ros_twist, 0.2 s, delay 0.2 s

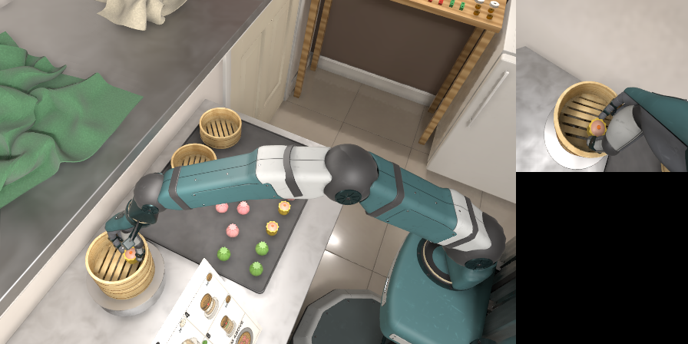R 694 325 152, -24 21 -95, 97 3 -24, 23, tips 15 21 124, 15 73 125, 6 45 64. Base. Camera 300 545 1016, 24 -54 -81, -87 -49 7

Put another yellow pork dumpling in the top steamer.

twist: {linear: {x: -0.073, y: -0.093, z: 0.128}, angular: {x: -0.11, y: -0.14, z: 0.26}}
gripper: {position: 0.023}
thumb: {thumb_x: 0.000, thumb_y: -0.006, thumb_z: 0.000}
index: {index_x: 0.000, index_y: 0.000, index_z: 0.000}
middle: {middle_x: 0.000, middle_y: -0.001, middle_z: 0.018}
cmd_vel: {linear: {x: 0.000, y: 0.000}, angular: {z: 0.00}}
